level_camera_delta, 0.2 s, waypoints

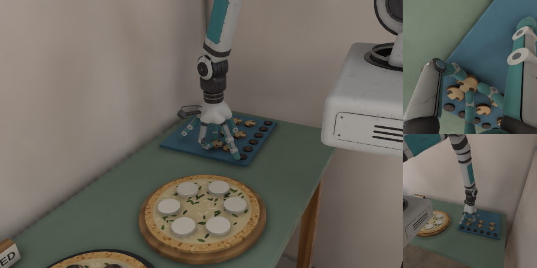R 16 555 967, 0 100 0, 64 0 77, 31, tips 0 -24 133, 110 -36 132, 14 18 133, -14 19 133, -108 -35 134. Base. Camera 574, -2 47 88, 100 5 0

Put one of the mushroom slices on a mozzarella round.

R500486500500500500498t500500499i500500500m499500499r501499499l498499498 B500500500
